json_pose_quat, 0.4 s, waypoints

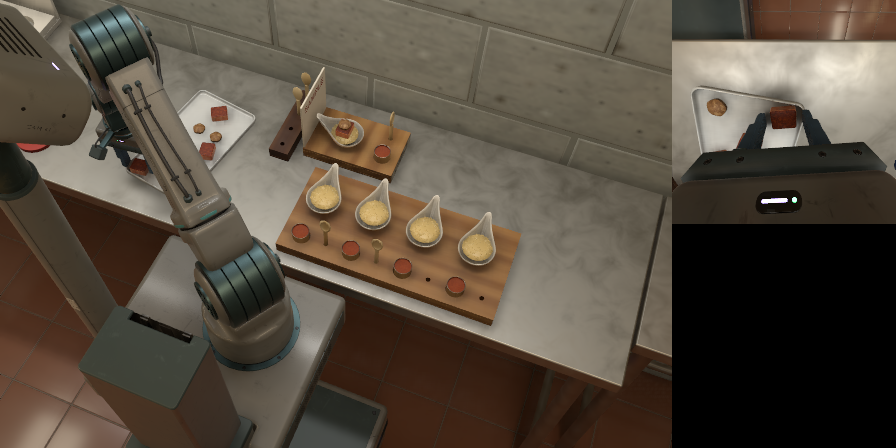R 340 414 25, 1 0 -100, -10 100 0, 52. Base. Camera -364 -349 1279, 49 22 -85, 39 -92 -1
{"arm": {"position": [0.340, 0.414, 0.025], "rotation": [0.004, -0.048, 0.999, 0.002], "gripper": 0.052}, "base": [0.000, 0.000, 0.000]}

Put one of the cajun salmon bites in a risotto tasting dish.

{"arm": {"position": [0.340, 0.415, 0.023], "gripper": 0.033}}
